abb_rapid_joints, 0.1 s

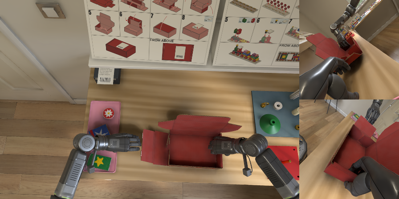R joints 79 26 -74 70 97 -70 -52, 561 -74 27, 1 -9 -100, 0 100 -9, 5, tips 14 36 123, 20 55 124, 4 57 124, -12 59 122, -28 58 109. L joints 55 61 -45 77 123 -73 -83, 513 323 65, 15 -29 -95, -12 94 -31, 65, tips 15 -7 124, 21 -87 125, 4 -87 125, -13 -88 121, -27 -89 109. Torso joints 208. Base. Camera 369 202 1163, 33 6 -94, 16 -99 -1
T_ROB_R: MoveAbsJ [79.0,26.1,-74.4,70.3,96.6,-70.0,-52.3], vmax, fine, tool0;
T_ROB_R: g_MoveTo 4.6;
T_ROB_R: Set_thumb [13.9,36.0,123.3];
T_ROB_R: Set_index [20.2,54.6,123.7];
T_ROB_R: Set_middle [4.1,56.7,123.6];
T_ROB_R: Set_ring [-12.2,58.6,121.9];
T_ROB_R: Set_little [-28.0,57.8,109.5];
T_ROB_L: MoveAbsJ [55.1,61.1,-45.0,77.2,122.7,-73.2,-83.1], vmax, fine, tool0;
T_ROB_L: g_MoveTo 65.3;
T_ROB_L: Set_thumb [15.0,-6.6,124.2];
T_ROB_L: Set_index [20.9,-86.8,125.3];
T_ROB_L: Set_middle [3.6,-87.1,125.1];
T_ROB_L: Set_ring [-12.7,-87.6,121.3];
T_ROB_L: Set_little [-27.5,-88.7,109.4];
Set_torso [207.7];
Set_base [0.0,0.0,0.0];

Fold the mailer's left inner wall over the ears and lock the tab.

T_ROB_R: MoveAbsJ [78.4,26.1,-74.6,70.0,96.5,-69.7,-52.4], vmax, fine, tool0;
T_ROB_R: g_MoveTo 0.0;
T_ROB_R: Set_thumb [16.1,55.5,115.7];
T_ROB_R: Set_index [20.5,47.9,121.4];
T_ROB_R: Set_middle [4.2,53.3,122.5];
T_ROB_R: Set_ring [-12.5,57.1,121.6];
T_ROB_R: Set_little [-27.9,55.3,108.8];
T_ROB_L: MoveAbsJ [55.5,59.8,-45.7,83.2,120.2,-68.6,-77.5], vmax, fine, tool0;
T_ROB_L: g_MoveTo 65.4;
T_ROB_L: Set_thumb [15.1,-6.7,124.2];
T_ROB_L: Set_index [20.8,-86.2,125.8];
T_ROB_L: Set_middle [3.6,-87.0,124.6];
T_ROB_L: Set_ring [-12.6,-87.3,121.1];
T_ROB_L: Set_little [-27.7,-88.2,109.8];
